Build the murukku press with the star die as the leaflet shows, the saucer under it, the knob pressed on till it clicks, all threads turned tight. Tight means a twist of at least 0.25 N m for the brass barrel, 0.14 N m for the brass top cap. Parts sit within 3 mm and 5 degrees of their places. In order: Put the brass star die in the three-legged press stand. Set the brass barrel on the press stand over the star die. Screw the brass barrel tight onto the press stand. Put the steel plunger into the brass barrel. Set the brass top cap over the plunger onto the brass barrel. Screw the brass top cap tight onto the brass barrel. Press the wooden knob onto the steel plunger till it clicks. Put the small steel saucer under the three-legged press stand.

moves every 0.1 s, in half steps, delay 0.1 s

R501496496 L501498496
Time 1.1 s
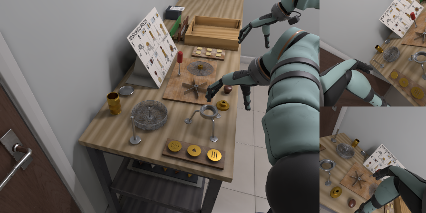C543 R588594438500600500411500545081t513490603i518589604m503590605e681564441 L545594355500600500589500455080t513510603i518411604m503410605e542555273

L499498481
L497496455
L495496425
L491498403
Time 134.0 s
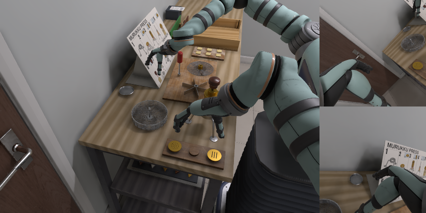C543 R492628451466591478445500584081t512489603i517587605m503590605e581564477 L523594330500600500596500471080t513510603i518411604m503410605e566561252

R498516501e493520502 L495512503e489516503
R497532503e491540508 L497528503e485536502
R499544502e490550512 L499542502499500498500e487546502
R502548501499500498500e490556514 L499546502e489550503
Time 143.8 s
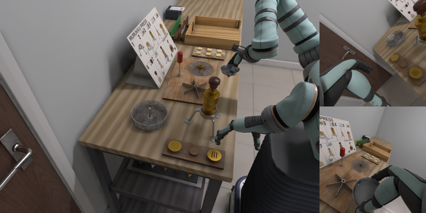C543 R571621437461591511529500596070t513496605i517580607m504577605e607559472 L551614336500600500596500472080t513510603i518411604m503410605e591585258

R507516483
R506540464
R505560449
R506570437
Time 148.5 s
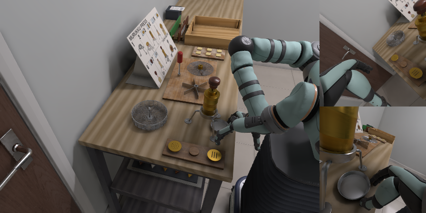C543 R572669401461591512529500596041t512512605i517565606m504566606e577597435 L551614336500600500596500472080t513510603i518411604m503410605e591585258

R508498500t500501499i500497499m500498499
R506498500t501507499i500495499m500498499
R504496499t500501500i500499500m500499500
Ri500502500
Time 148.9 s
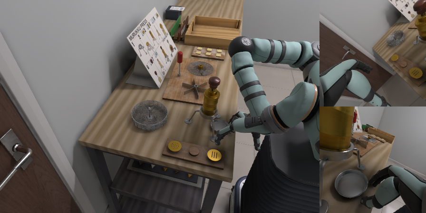C543 R573669400461591512529500596034t513516604i518561605m504563605e577597434 L551614336500600500596500472080t513510603i518411604m503410605e591585258

Rt500499500
R494498505
R481498509e500506508
R474498511
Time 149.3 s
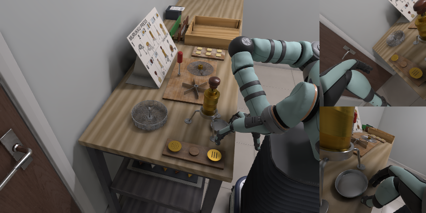C543 R573669400461591512529500596034t513516605i518563605m504563605e577597434 L551614336500600500596500472080t513510603i518411604m503410605e591585258

R472498510
R472496510
R472496510
R476496512
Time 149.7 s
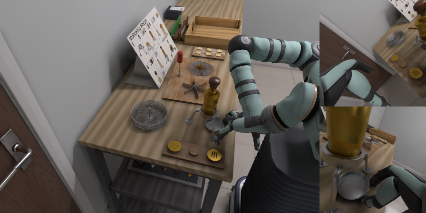C543 R566669402461591512529500596034t513516604i518563605m504563605e577597437 L551614336500600500596500472080t513510603i518411604m503410605e591585258

R479498508
R483498507
R486496506
R490496505
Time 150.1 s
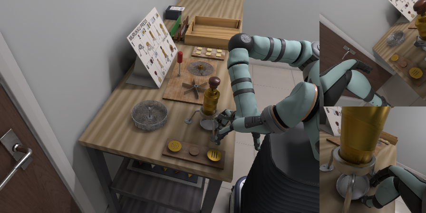C543 R561669404461591512529500596034t513516604i518563605m504563605e577596438 L551614336500600500596500472080t513510603i518411604m503410605e591585258

hold
hold
hold
R501498502
R499498502
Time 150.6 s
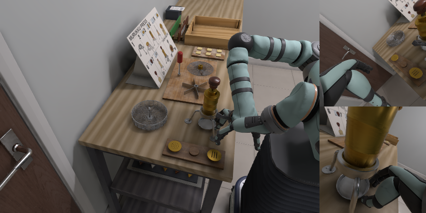C543 R559669405461591512529500596034t513516604i518563605m504563605e577596439 L551614336500600500596500472080t513510603i518411604m503410605e591585258

hold
hold
hold
R523492494t500494500i500505500m500506500
R545486488i500506500
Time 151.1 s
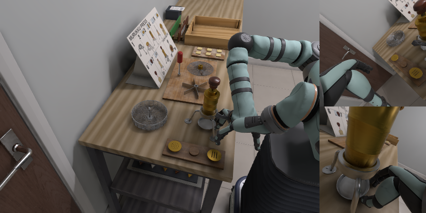C543 R559669405461591512529500596034t513516604i518563605m504563605e577596439 L551614336500600500596500472080t513510603i518411604m503410605e591585258

R554480487
R555474485t500498500i500501500m500501500
R551456484t500494500i500505500m500505500
R546438487t500492500i500507500m500507500e507466496
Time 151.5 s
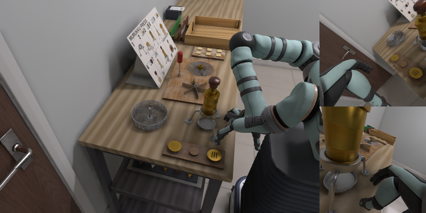C543 R569665402460591511529500596045t513511604i518568605m504568605e577593436 L551614336500600500596500472080t513510603i518411604m503410605e591585258

R536420490m500507500e513454500
R529412494
R522422496
R516442496e522446496
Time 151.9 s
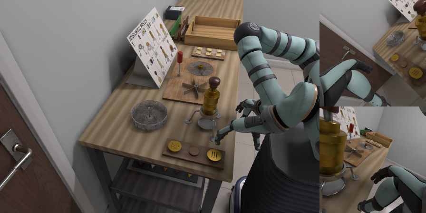C543 R577649399461591511529501596059t513504604i518575605m504575605e580583436 L551614336500600500596500472080t513510603i518411604m503410605e591584258

R506468500e516464494
R502490501
hold
hold
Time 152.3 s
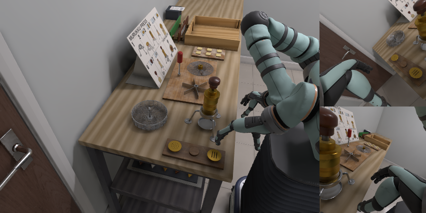C543 R579642399461591512529500596060t513503604i518575605m504576605e583575435 L551614336500600500596500472080t513510603i518411604m503410605e591585258

hold
hold
hold
hold
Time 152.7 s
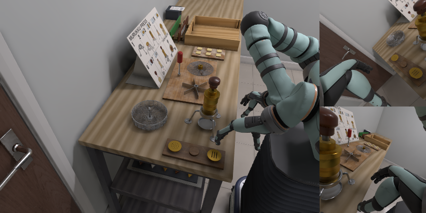C543 R579642399461591512529500596060t513503604i518575605m504576605e583575435 L551614336500600500596500472080t513510603i518411604m503410605e591585258

hold
hold
hold
hold
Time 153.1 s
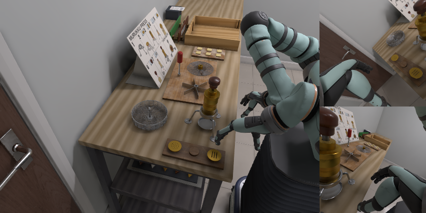C543 R579642399461591512529500596060t513503604i518575605m504576605e583575435 L551614336500600500596500472080t513510603i518411604m503410605e591585258

done
